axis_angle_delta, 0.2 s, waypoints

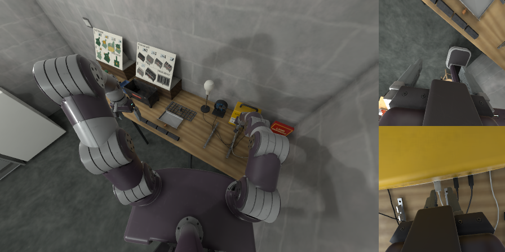R 615 -327 81, 35 -15 -92, -37 -93 1, 28. L 392 378 372, 0 0 -100, 0 -100 0, 94. Base. Camera 14 8 932, 54 6 -84, 11 -99 0

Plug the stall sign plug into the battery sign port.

right position: -3.7 -2.0 1.1; rotation: -0.64 0.54 -0.55 0.9; gripper: 3.1
left position: -0.1 0.0 0.0; rotation: 0.12 -0.99 -0.02 0.1
base: 0.0 0.0 0.0
